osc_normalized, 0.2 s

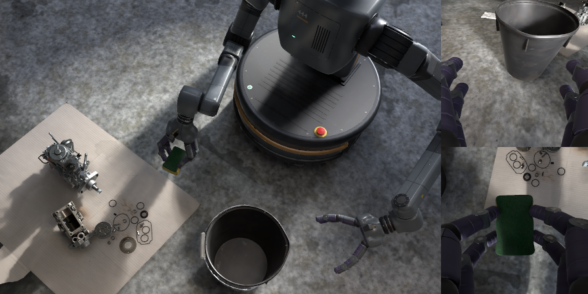R 599 -207 234, 44 7 -89, 17 -99 0, 43, tips 22 -31 176, 22 32 176, -22 34 176, -22 -34 177. L 540 421 266, 69 -57 -45, -61 -79 6, 151, tips 22 88 176, 22 -88 176, -22 -88 176, -22 88 176. Camera 1159 363 1823, -39 -26 -88, -60 80 3

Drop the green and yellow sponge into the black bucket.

[0.071, 0.246, 0.138, 0.011, -0.001, 0.020, 0.62, 0.000, 0.000, 0.000, 0.000, 0.000, 0.000, 0.000, 0.000, 0.000, 0.000, 0.000, 0.000, 0.000, 0.000, 0.000, 0.000, 0.000, 0.000, -1.00, 0.000, 0.000, 0.000, 0.000, 0.000, 0.000, 0.000, 0.000, 0.000, 0.000, 0.000, 0.000]
